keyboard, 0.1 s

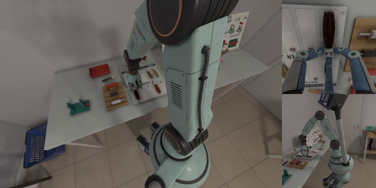R -50 555 389, -3 100 -6, -99 -2 15, 21, tips 0 -21 146, 18 10 146, -12 7 143. Base. Camera 598, 0 86 52, 100 0 0

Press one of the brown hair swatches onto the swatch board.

> f3 x15
